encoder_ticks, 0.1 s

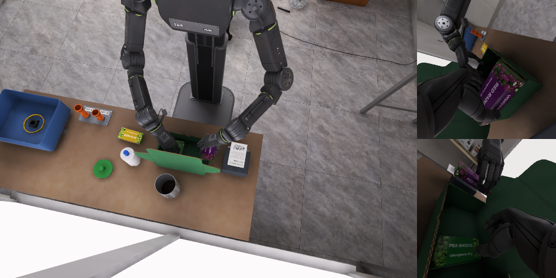R joints 21 15 -33 85 47 -51 -35, 526 -22 867, 15 15 -98, 53 82 21, 36, tips 13 16 105, 17 64 105, 3 64 105, -11 64 102, -23 66 92. L joints 24 34 -34 95 66 -62 -71, 510 139 904, 35 0 -94, 0 100 0, 53, tips 13 -7 104, 17 -72 105, 3 -72 105, -11 -72 102, -23 -69 92. Torso joints 836. Base. Camera 815 193 1935, -32 -6 -94, -20 98 1
2282,2217,1671,3015,2582,1471,1648,36,13,16,105,17,64,105,3,64,105,-11,64,102,-23,66,92,2319,2438,1658,3128,2798,1339,1239,53,13,-7,104,17,-72,105,3,-72,105,-11,-72,102,-23,-69,92,836,0,0,2048

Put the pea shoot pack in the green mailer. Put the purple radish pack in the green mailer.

2194,2199,1727,3107,2468,1487,1816,34,13,15,105,17,62,105,3,64,105,-11,64,102,-23,65,92,2333,2403,1637,3111,2767,1345,1258,38,13,-19,103,17,-65,104,3,-69,105,-10,-71,102,-23,-69,92,836,0,0,2048
